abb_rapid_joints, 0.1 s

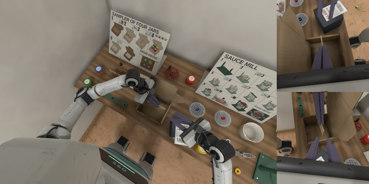R joints 21 40 -16 126 -106 82 -22, 423 -110 937, 26 66 -70, 93 -37 0, 26. L joints 48 23 -44 103 -109 91 -31, 447 2 907, 0 -53 -85, -100 0 0, 2. Torso joints 353. Base. Camera 267 -30 1624, 25 22 -94, 50 -86 -6
T_ROB_R: MoveAbsJ [20.9,40.4,-16.2,126.0,-106.2,82.3,-21.8], vmax, fine, tool0;
T_ROB_R: g_MoveTo 26.3;
T_ROB_L: MoveAbsJ [48.1,22.9,-44.4,102.7,-108.6,91.3,-30.7], vmax, fine, tool0;
T_ROB_L: g_MoveTo 1.8;
Set_torso [353.3];
Set_base [0.0,0.0,0.0];

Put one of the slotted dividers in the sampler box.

T_ROB_L: MoveAbsJ [45.4,23.6,-45.7,101.8,-110.3,88.4,-33.0], vmax, fine, tool0;
T_ROB_L: g_MoveTo 0.3;
Set_base [-0.2,-0.1,0.0];
